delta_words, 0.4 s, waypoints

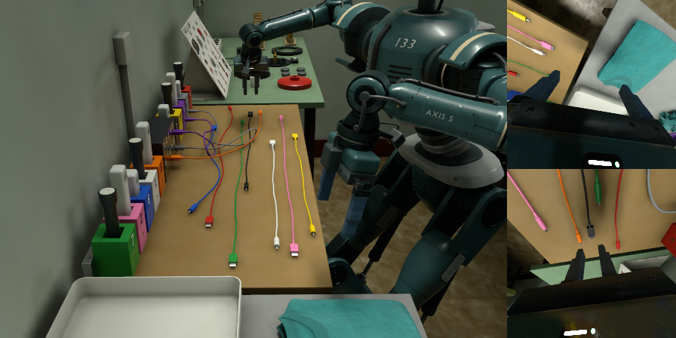R -19 542 1737, -2 94 33, -100 0 -5, 26. L 131 458 788, -21 98 -5, 22 0 -97, 110. Base. Camera 638, -1 43 90, 100 2 0

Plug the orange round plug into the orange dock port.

R right 18 down 28 away 45 cw 12 L up 1 tipaway 0 B500500500
